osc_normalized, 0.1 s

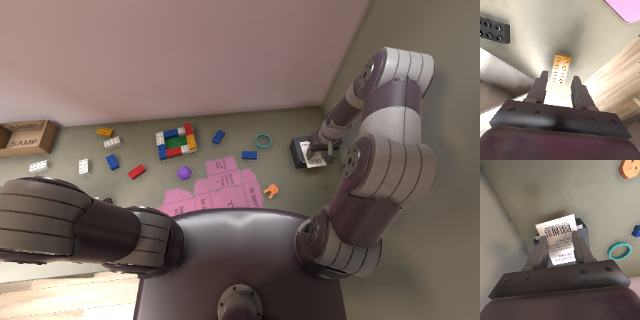R 404 -289 102, 0 0 -100, -6 100 0, 46. L 84 469 55, 0 0 -100, -82 -57 0, 46. Base. Head 0 63. Camera 4 1 846, 45 0 -89, 0 -100 0

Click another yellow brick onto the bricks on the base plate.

[0.000, 0.000, 0.000, 0.000, 0.000, 0.000, 0.02, 0.000, 0.000, 0.000, 0.000, 0.000, 0.000, 0.02, 0.000, 0.000, 0.000, 0.000, 0.000]
